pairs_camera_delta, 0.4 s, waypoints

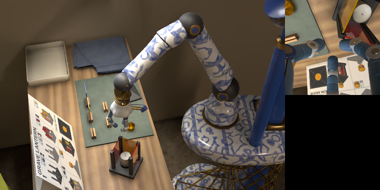R -91 126 1777, -7 69 72, -55 57 -61, 25, tips 0 -22 146, 17 11 146, -17 10 146. Base. Camera 2384, -1 -69 -73

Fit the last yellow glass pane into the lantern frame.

position x=-104 y=-84 z=+82 rotation rx=-3.0 ry=+11.1 rz=+25.7 grip=+1 thumb thumb_x=+0 thumb_y=+1 thumb_z=+0 index index_x=+0 index_y=+0 index_z=+0 middle middle_x=-1 middle_y=+0 middle_z=+0 | base forward=+0 left=+0 turn_left=+0.0
